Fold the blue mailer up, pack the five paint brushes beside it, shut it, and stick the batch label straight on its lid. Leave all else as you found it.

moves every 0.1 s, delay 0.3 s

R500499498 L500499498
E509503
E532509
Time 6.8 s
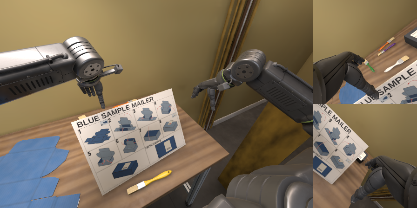C537 R546575354500600500445500584081t513490603i518589604m503590605r489590602l476588586e611564291 L447567347500600500555500417081t513510603i518411604m503410605r489410602l476412586e415527264 E466537

E564519
E597528
E623536
E638540
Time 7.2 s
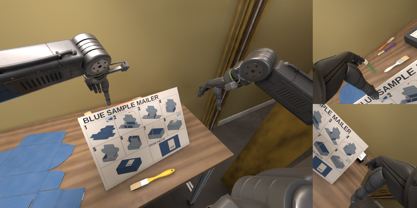C538 R555575350500600500451500587081t513490603i518589604m503590605r489590602l476588586e615563283 L455566350500600500549500413081t513510603i518411604m503410605r489410602l476412586e418526270 E471538

R499499499 E639541
E626537
E600529
E565519
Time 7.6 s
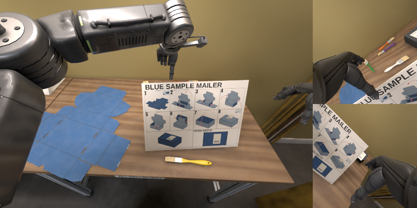C547 R608572308500600500501500600081t513490603i518589604m503590605r489590602l476588586e626560220 L522563358500600500499500400081t513510603i518411604m503410605r489410602l476412586e449523306 E500547

hold
hold
hold
hold
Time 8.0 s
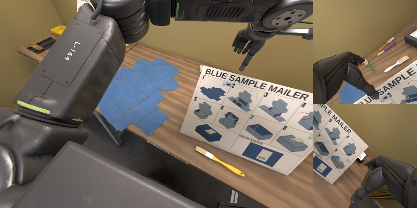C554 R630570259500600500541500591081t513490603i518589604m503590605r489590602l476588586e611558171 L571561339500600500459500409081t513510603i518411604m503410605r489410602l476412586e484521322 E524554

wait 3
E511497
E536490
E570480
E602472
